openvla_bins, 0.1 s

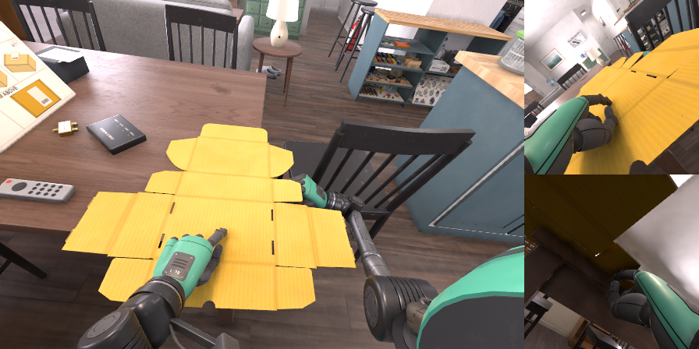R 41 63 658, -95 13 28, -28 -70 -66, 0, tips 32 78 95, 29 109 121, 6 40 64, -10 38 59, -22 37 55. L -107 173 454, -2 42 91, -23 88 -41, 0, tips 33 -77 95, 30 -113 120, 5 -40 64, -10 -38 58, -22 -38 54. Base. Head -26 33. Camera 1191, 11 -69 -71

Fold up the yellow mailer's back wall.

129 121 119 128 131 122 0 128 128 128 128 128 128 128 128 128 128 128 128 128 128 128 128 128 128 128 128 128 0 128 128 128 128 129 129 128 128 128 128 128 128 128 128 128 128 128 128 128 128
